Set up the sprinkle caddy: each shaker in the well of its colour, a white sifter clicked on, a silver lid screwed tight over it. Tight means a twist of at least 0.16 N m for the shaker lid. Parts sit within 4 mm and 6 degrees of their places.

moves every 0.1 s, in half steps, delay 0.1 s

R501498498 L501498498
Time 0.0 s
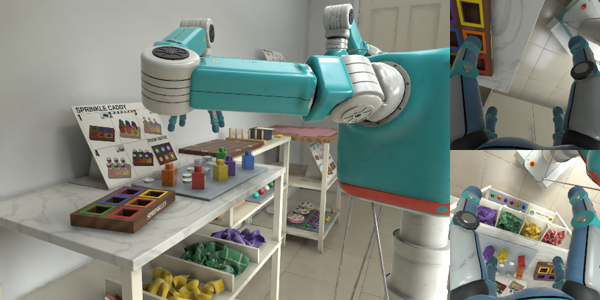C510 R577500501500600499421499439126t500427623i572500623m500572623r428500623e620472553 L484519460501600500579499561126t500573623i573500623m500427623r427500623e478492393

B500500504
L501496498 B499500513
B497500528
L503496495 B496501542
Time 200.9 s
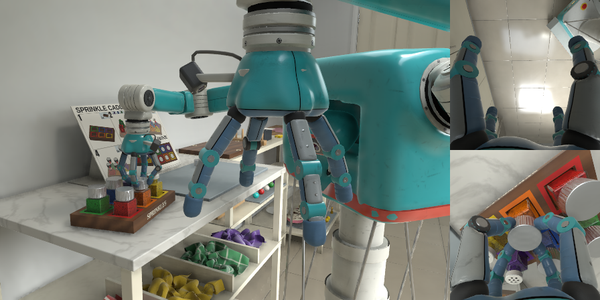C510 R444555468500600500407500538034t500476621i524500621m500523621r476500622e479509531 L511519325500600501474499596126t500573623i573500623m500427623r427500623e570492293

R500496500500612500500i468501479m501469481r532501480
R500496500499610502500i468501479m501469481r532501480
R502496501499610502500i468501480m501469481r532501481
R502496501497608501500i468501480m501469481r532501481
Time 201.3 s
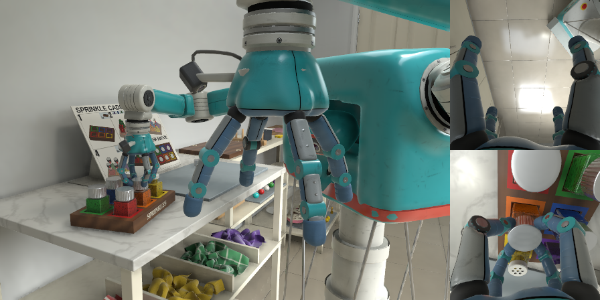C510 R444555468500600500456500590034t500476621i524500621m500523621r476500621e479512530 L511519325500600501474499596126t500573623i573500623m500427623r427500623e570492293

R500496500497604501500i468501480m501469481r532501481e501506498
R500496500500578500500i468501479m501469481r532501480
R500496500500538500500i468501479m501469481r532501480
Ri468501479m501469481r532501480
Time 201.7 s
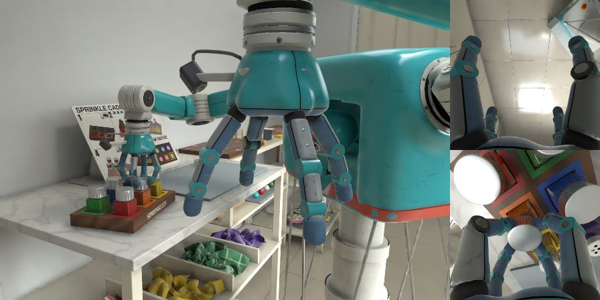C510 R444555468500600500510500600034t500476621i524500621m500523621r476500621e479513530 L511519325500600501474499596126t500573623i573500623m500427623r427500623e570492293

Ri468501480m501469481r532501481
Ri468501480m501469481r532501481
R500496500499498502500t500511496i482501492m501483493r518501493
R500494500499496502500t500499500i499500500m500499500r501500500
R502494501502484501500t500499500i501500500m500501500r499500500
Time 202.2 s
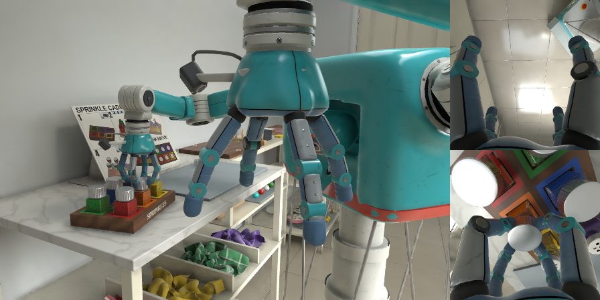C510 R444555468500600500509501600036t500475622i525500622m500524622r476500622e479513530 L511519325500600501474499596126t500573623i573500623m500427623r427500623e570492293

R502496501502464501500t500498500i502500500m500502500r498500500
R502496501500440500500t500497500i503500500m500503500r497500500
R502496501500418500500t500496500i503500500m500503500r497500500
R500496500500404500500t500497500
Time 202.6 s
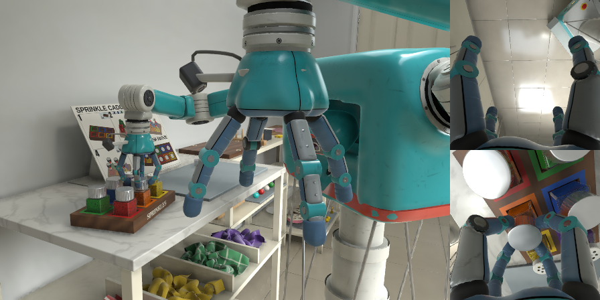C510 R444555468500600500467500594043t500471622i528500622m500527622r472500622e479512530 L511519325500600501474499596126t500573623i573500623m500427623r427500623e570492293

R503496499500398500500t500499500
R502496501500398500500t500499500i502500500m500503500r497500500
R502496501500398500500i503500500m500504500r497500500
R502496501502398501500t500498501i504500501m500504501r496500501
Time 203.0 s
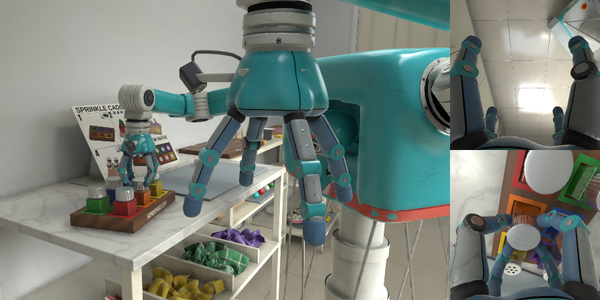C510 R444555468500600500416500554046t500469622i530500622m500529622r470500622e479510530 L511519325500600501474499596126t500573623i573500623m500427623r427500623e570492293

R502496501502398501500t500498501m500503501e498484504
R502496501500400500500t500498501m500502501
R502496501500400500500
R503496499500398500500t500499500i501500500m500501500
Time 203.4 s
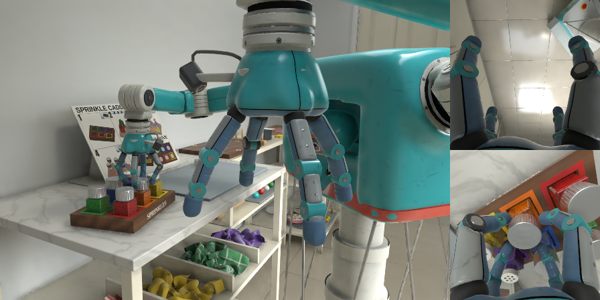C510 R444555468500600500402500481052t500467623i533500623m500533623r467500623e478507531 L511519325500600501474499596126t500573623i573500623m500427623r427500623e570492293

R501496498500398500500
R502498501502398501500
R501498503502398501500
R502496501500398500500
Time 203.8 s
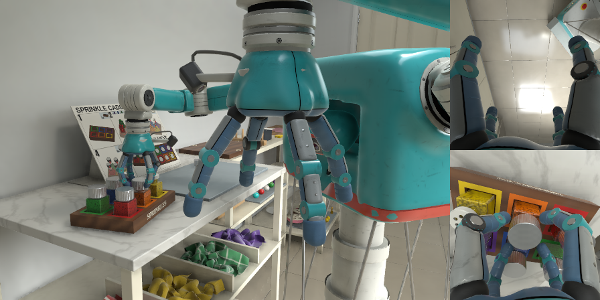C510 R444555468499600500442500418053t500467623i534500623m500533623r467500623e478506531 L511519325500600501474499596126t500573623i573500623m500427623r427500623e570492293

R502496501500400500500
R502496501500398500500
R502496501502398501500
R502496501502398501500e498488499
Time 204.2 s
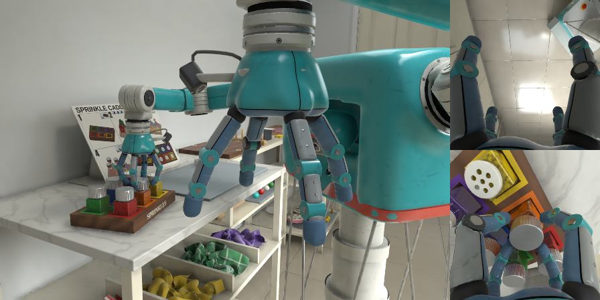C510 R444555468500600500515500401054t500467623i534500623m500533623r467500623e478505531 L511519325500600501474499596126t500573623i573500623m500427623r427500623e570492293

R500496500500398500500
R500496500500422500500
R503496499500462500500
R503496499
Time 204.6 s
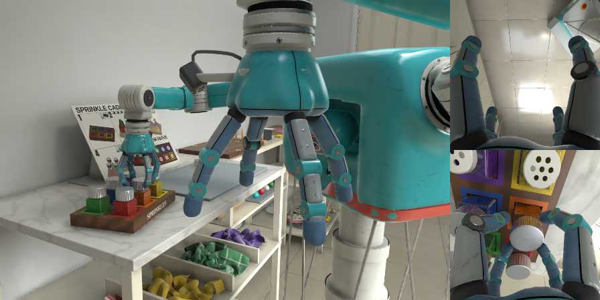C510 R444555468500600500570500429054t500467623i534500623m500533623r467500623e478504531 L511519325500600501474499596126t500573623i573500623m500427623r427500623e570492293

hold
hold
R502498501t500508500i492500500m500492500r505500500
Rt500510500i490500500m500490500
R502498501500502500500t500505500i493500500m500495500r505500500
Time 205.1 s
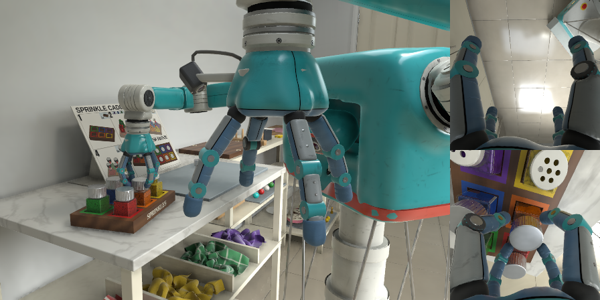C510 R444555468500600500571500430047t500470623i531500623m500531623r469500623e478504531 L511519325500600501474499596126t500573623i573500623m500427623r427500623e570492293

R502496501500508500500t500505500i495500500m500495500r505500500
R502496501500520500500t500499500i501500500m500500499r505500500
R500496500500536500500t500505499i492500498m500492498r507500498
R500498500500568500500t500512495i481500492m500480492r517500493
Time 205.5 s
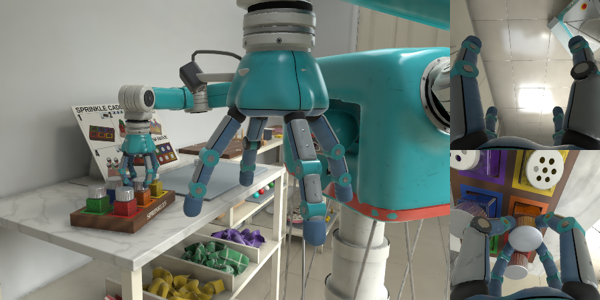C510 R444555468500600500563500423040t500474623i527500623m500527623r474500623e478504531 L511519325500600501474499596126t500573623i573500623m500427623r427500623e570492293

R502498501500596500500t500518492i473500487m500473488r524500488
R502496501499608502500t500516492i476500488m500476488r522500489e500502500
R500496500499610502500t500515493i478500489m500477489r521500490
R500496500500610500500m500478490r520500491
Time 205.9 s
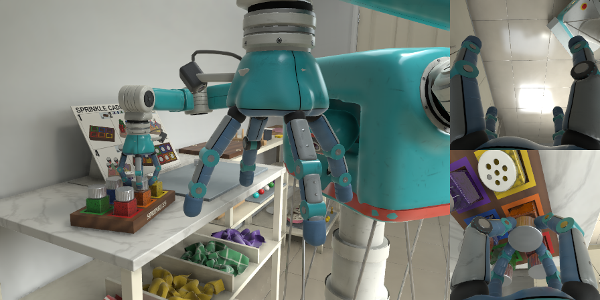C510 R444555468499600500498500400035t500476622i524500623m500525623r476500622e478505531 L511520325500600501474499596126t500573623i573500623m500427623r427500623e570492293

R500496500498612499500
R500496500498610499500t500515493i477500489m500476489r521500490
R502496501500610500500
R500496500499610502500t500517492i475500487m500475487r523500488e500502500
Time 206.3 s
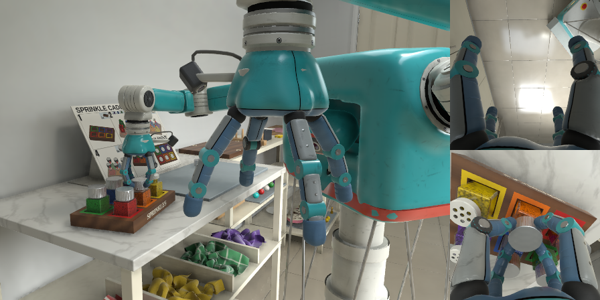C510 R444555468500600500418500442035t500476622i524500623m500525623r476500622e478508531 L511519325500600501474499596126t500573623i573500623m500427623r427500623e570492293

R500496500499610502500
R500496500500610500500t500518491i473500486m500473485r525500487
R500496500500612500500
R500496500499612502500
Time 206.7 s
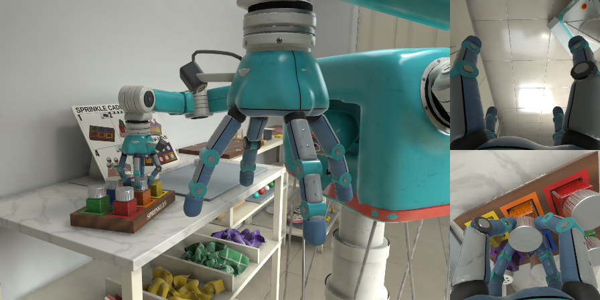C510 R444556468500600500401500510035t500477622i524500622m500525623r476500622e479509530 L511519325500600501474499596126t500573623i573500623m500427623r427500623e570492293

R502496501499610502500m500472485
R500496500499610502500e502506501
R500496500499612502500
R499496502499612502500
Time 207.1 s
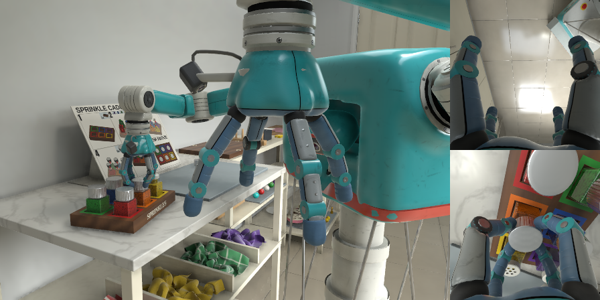C510 R444556468500600500449500586035t500477622i524500623m500525623r476500622e479511530 L511519325500600501474499596126t500573623i573500623m500427623r427500623e570492293

R501496503497606501500
R502496501499582502500
R500494500500554500500
R500494500500526500500
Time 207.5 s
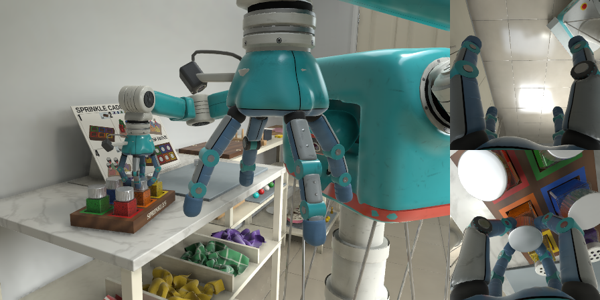C510 R444556468500600500505500600035t500477622i524500623m500525623r476500622e479514530 L511519325500600501474499596126t500573623i573500623m500427623r427500623e570492293

hold
hold
Rt500514494i479500490m500478489r520500491
R502494501500492500500t500505498i492500497m500492497r507500497
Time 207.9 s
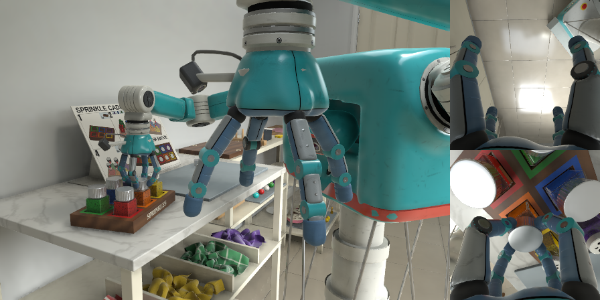C510 R444556468500600500512500599035t500477622i524500623m500525623r476500622e479514529 L511519325500600501474499596126t500573623i573500623m500427623r427500623e570492293

R502494501500474500500t500499500i501500500m500501500r499500500
R500494500501454503500t500498500i502500500m500502500r498500500
R500496500501428503500t500497500i503500500m500503500r497500500e497482505
R502496501500408500500t500496500i504500500m500503500r496500500
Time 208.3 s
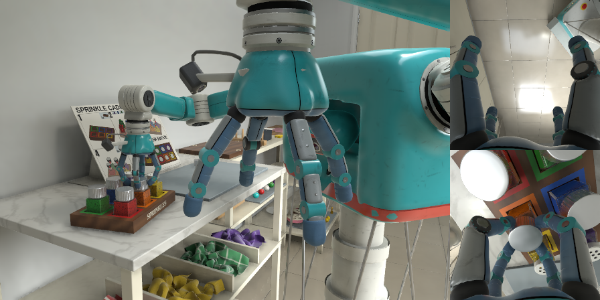C510 R444555468499600500469500595041t500473623i527500623m500528623r472500622e479512530 L511519325500600501474499596126t500573623i573500623m500427623r427500623e570492293

R502496501500400500500t500493500i507500500m500507500r493500500
R502498501502398501500m500505500
R502496501502398501500i504500500
R502496501500398500500r498500501
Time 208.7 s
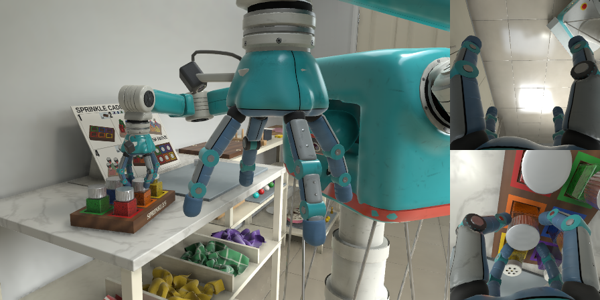C510 R444555468499600500412499547053t500467623i533500623m500533623r467500623e479510530 L511519325500600501474499596126t500573623i573500623m500427623r427500623e570492293

R502496501500400500500
R502496501500398500500
R502496501502398501500
R502498501502398501500
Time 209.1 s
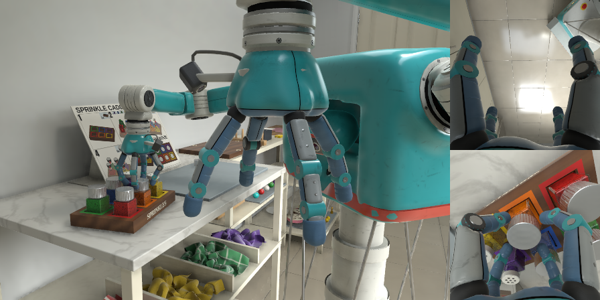C510 R444555468499600500404499474053t500467623i533500623m500533623r466500623e479508531 L511519325500600501474499596126t500573623i573500623m500427623r427500623e570492293

R503496499500398500500t500499501
R503496499500398500500
R502496501502396501500
R502496501502398501500e497484501
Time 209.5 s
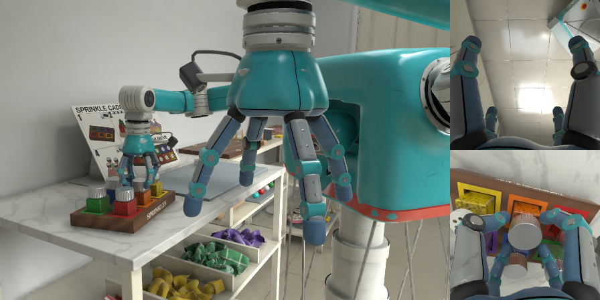C510 R444555468499600500441499419054t500466623i533500623m500533623r466500623e478507531 L511519325500600501474499596126t500573623i573500623m500427623r427500623e570492293

R502496501500398500500
R502496501500398500500
R500496500502398501500
R500496500502398501500
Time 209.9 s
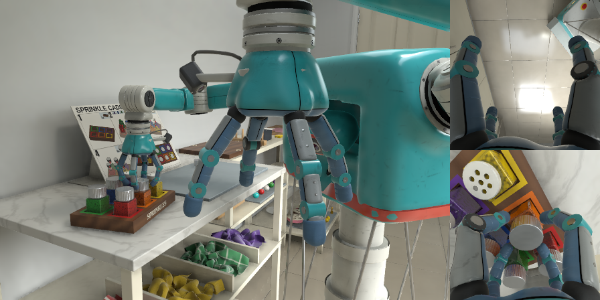C510 R444555468499600500514500401054t500466624i533500623m500533623r466500623e478505531 L511519325500600501474499596126t500573623i573500623m500427623r427500623e570492293

R502496501500398500500
R502496501500404500500
R502496501500442500500
R503496499500480500500
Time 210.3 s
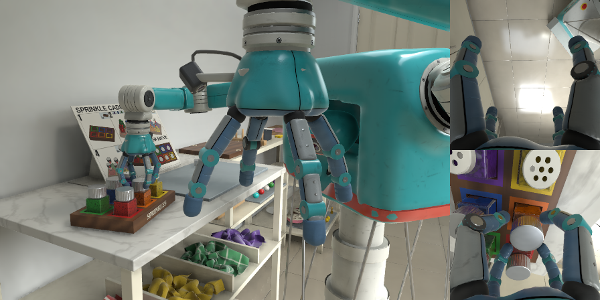C510 R444555468500600500570500428054t500466624i533500623m500533623r466500623e478504531 L511519325500600501474499596126t500573623i573500623m500427623r427500623e570492293

hold
hold
R502498501t500505500i496500500m500496500r505500500
R502500501t500509500i492500500m500492500r508500500
R502498501500502500500t500508498i489500497m500489497r511500497
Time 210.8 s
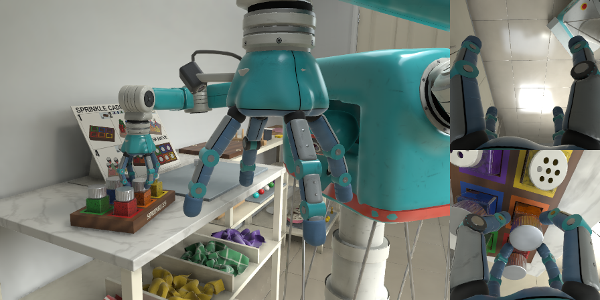C510 R444556468500600500571500429044t500472624i529500623m500529623r471500623e478504532 L511519325500600501474499596126t500573623i573500623m500427623r427500623e570492293

R502496501500508500500t500503500i498500500m500498500r503500500
R500496500500520500500t500504500i496500500r504500500
R500496500500536500500t500510497i488500496m500488496r512500496
R502496501500568500500t500519491i473500487m500473487r527500487
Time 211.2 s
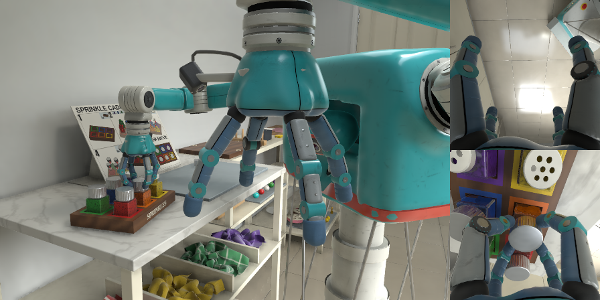C510 R444556468500600500559500419039t500476623i526500623m500528623r475500623e478505531 L511519325500600501474499596126t500573623i573500623m500427623r427500623e570492293

R502496501500596500500t500524486i465500478m500463478r534500478
R502496501500606500500t500522488i468500481m500467481r531500481e500500500
R500494500500610500500t500518491i472500485m500471485r527500485
R500494500499612502500t500513494i478500490m500477490r521500490
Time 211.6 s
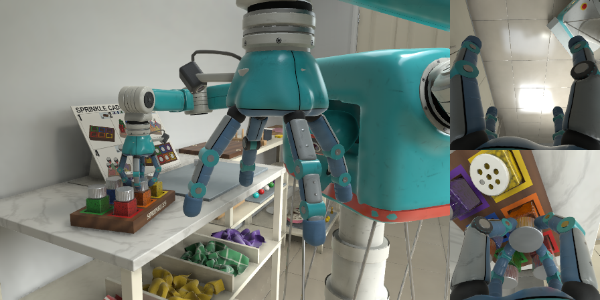C510 R444556468500600500487500401035t500477622i525500622m500526622r476500622e478505531 L511519325500600501474499596126t500573623i573500623m500427623r427500623e570492293

R500496500499612502500
R500496500500610500500
R500496500498610499500m500477489
R500496500497612501500
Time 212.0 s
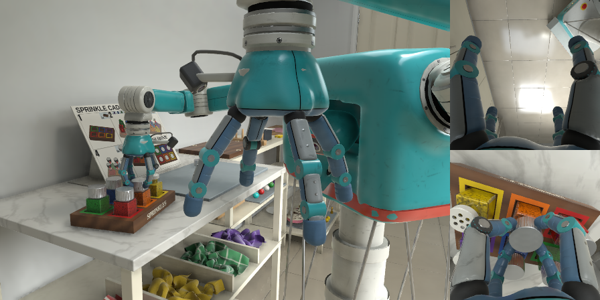C510 R444556468500600500418500443035t500477622i525500622m500526622r476500622e478508531 L511519325500600501474499596126t500573623i573500623m500427623r427500623e570492293

R502496501499610502500e502506501
R502496501500612500500t500516492i475500487m500473486r525500487
R500496500500608500500t500519491i472500485m500470484r528500485
R500496500499594502500t500514494i478500490m500477489r521500490
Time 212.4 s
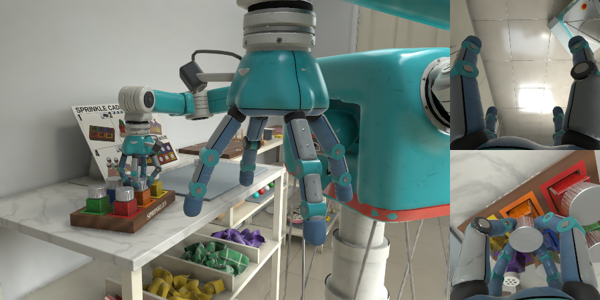C510 R444556468500600500402500521035t500477622i525500622m500526622r476500622e479510530 L511519325500600501474499596126t500573623i573500623m500427623r427500623e570492293

R500496500499578502500e500502500
R500496500499558502500t500516492i475500487m500474486r524500487
R500496500500542500500t500518491i472500485m500471484r527500485
R500496500500534500500t500521489i469500482m500468481r530500482
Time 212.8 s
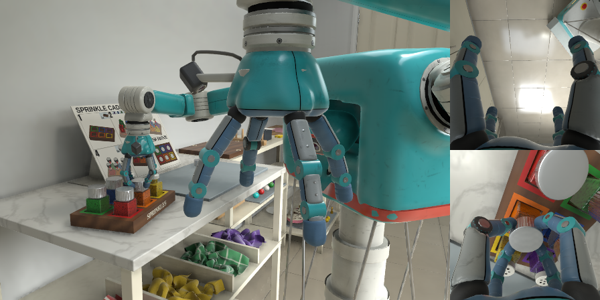C510 R444556468500600500424500565035t500477622i525500622m500526622r476500622e479511530 L511519325500600501474499596126t500573623i573500623m500427623r427500623e570492293

R499496502499532502500
R502496501499532502500
R502496501499532502500t500520489
R500496500500532500500
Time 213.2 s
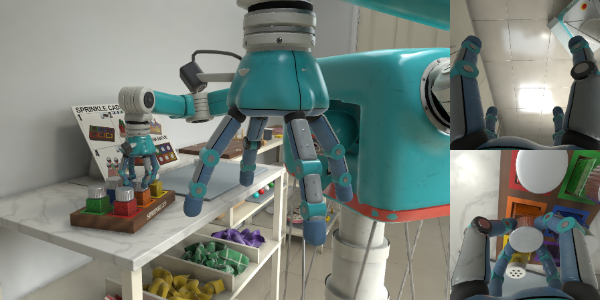C510 R444556468500600500439500579035t500477622i525500622m500525622r477500622e479512530 L511519325500600501474499596126t500573623i573500623m500427623r427500623e570492293

R499496502500532500500
R499496502499532502500i468500481m500467480r530500482
R500496500501530503500t500521489r531500482
R500496500502524501500
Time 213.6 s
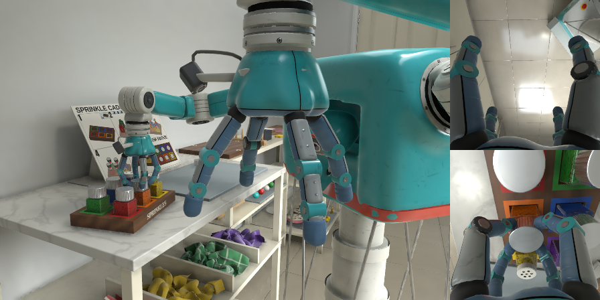C510 R444556468500600500461500592035t500477622i525500622m500525622r477500622e479512530 L511519325500600501474499596126t500573623i573500623m500427623r427500623e570492293

R500498500500492500500
hold
R501496503
hold
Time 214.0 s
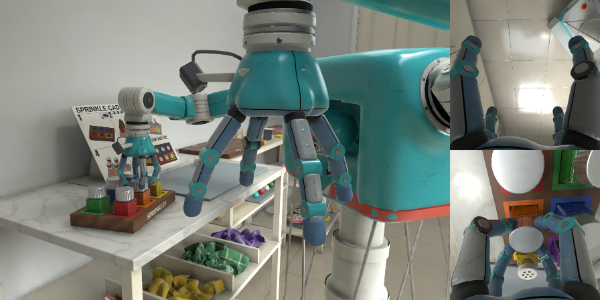C510 R444556468500600500456500590035t500477622i525500622m500525622r477500622e479513530 L511519325500600501474499596126t500573623i573500623m500427623r427500623e570492293

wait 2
Rt500513494i479500490m500478490r520500491
R500494500t500502499i496500499m500496499r504500499
R500492500t500499500i501500500m500501500r499500500
R502486501t500498500i502500500m500502500r498500500
R504468504499492502500t500497500i503500500m500503500r497500500
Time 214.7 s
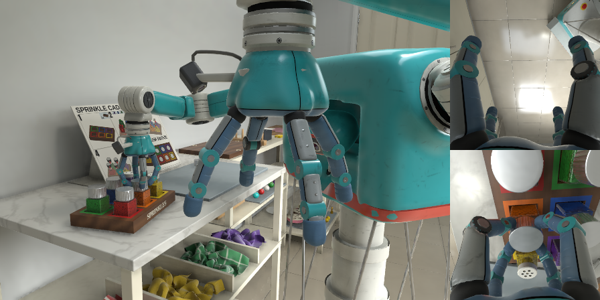C510 R444555468500600500456500590040t500475622i527500623m500528623r474500622e479512530 L511520325500600501474499596126t500573623i573500623m500427623r427500623e570492293

R513452511499482502500t500494500i505500500m500505500r494500500
R539458535500474500500t500493500i506500500m500505500r493500500
R562472564501470498500t500494501
R574484584500468500500r497500501
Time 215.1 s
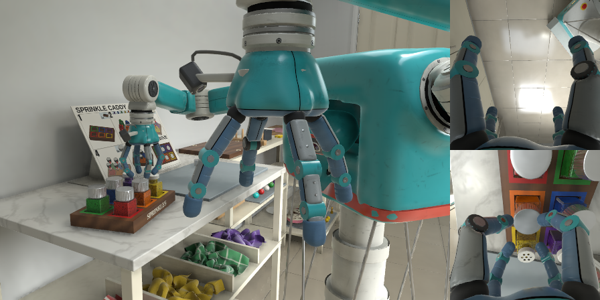C510 R449548473499600499443500582050t500469622i532500623m500532623r469500622e482508539 L511520325500600501474499596126t500573623i573500623m500427623r427500623e570492293

R581492594500468500500
R578496599501468498500
R572498603501468498500
R564498605501466498500
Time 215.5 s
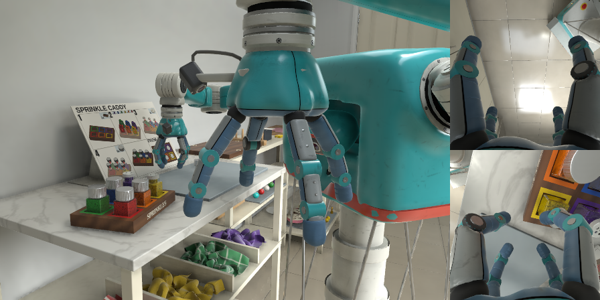C510 R468547496499600500423500564053t500467623i533500623m500533623r467500623e498502561 L511519325500600501474499596126t500573623i573500623m500427623r427500623e570492293

R559498610501466498500r499500500
R549498607499470497500
R543498606499472497500
R536498612500470500500
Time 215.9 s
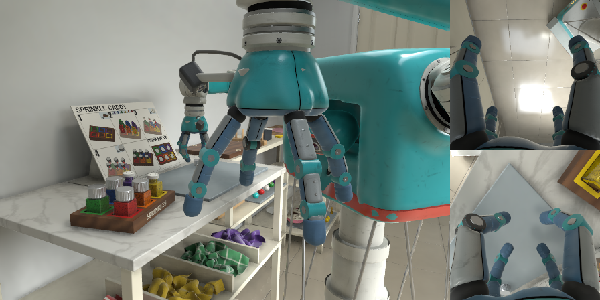C510 R479547516500600499411500546053t500467623i534500623m500533623r466500623e523479576 L511519325500600501474499596126t500573623i573500623m500427623r427500623e570492293

R528498614500468500500e592346472
R517496618500466500500e572392467
R508496623500468500500
R500498625500466500500
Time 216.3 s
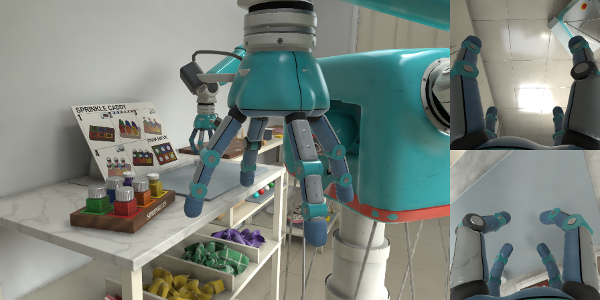C510 R484547545500600500402500521053t500467623i534500623m500533623r466500623e539453569 L511519325500600501474499596126t500573623i573500623m500427623r427500623e570492293

R493498622500466500500
R486498623500466500500
R480498622500466500500
R472502620502466501500
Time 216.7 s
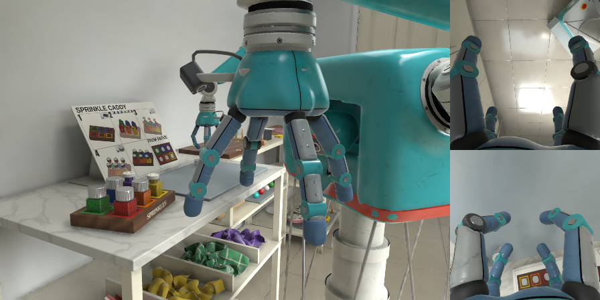C510 R483547568500600499400500499053t500467623i534500623m500533623r466500623e542454570 L511519325500600501474499596126t500573623i573500623m500427623r427500623e570492293

R466506617502466501500
R463512605500466500500
R465518588500466500500
R475526564502470501500
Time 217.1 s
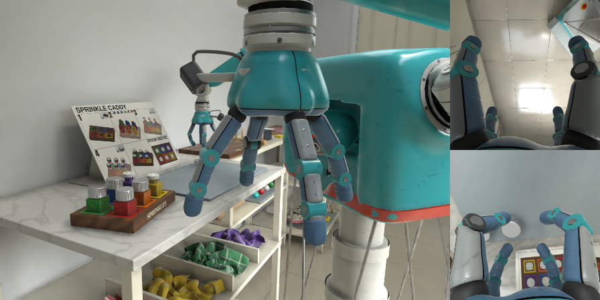C510 R476549592500600499403500475053t500467623i534500623m500533623r466500623e536464574 L511519325500600501474499596126t500573623i573500623m500427623r427500623e570492293

R485530539502476501500
R494520517502486501500
R497506505
hold
